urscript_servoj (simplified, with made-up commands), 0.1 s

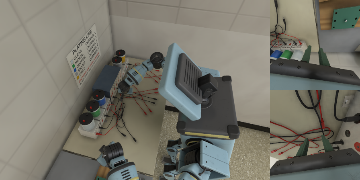R joints 111 29 -114 83 78 -86 140, 550 -263 50, 5 -41 -91, 99 13 0, 44. L joints 128 67 -104 118 85 -69 32, 496 302 222, 40 -14 -90, 34 94 0, 26. Torso joints 468. Base. Camera 265 535 1109, 17 -62 -77, -96 -27 1
right: servoj([1.9287, 0.5001, -1.9922, 1.4550, 1.3632, -1.4955, 2.4395])
right: rq_move(154)
left: servoj([2.2349, 1.1689, -1.8095, 2.0521, 1.4921, -1.1998, 0.5666])
left: rq_move(195)
set_torso([0.468])
set_base([0.000, 0.000, 0.0000])

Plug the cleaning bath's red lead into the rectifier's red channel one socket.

right: servoj([1.9264, 0.5166, -1.9965, 1.4668, 1.3505, -1.4845, 2.4257])
left: servoj([2.2348, 1.1684, -1.8095, 2.0525, 1.4917, -1.1998, 0.5675])
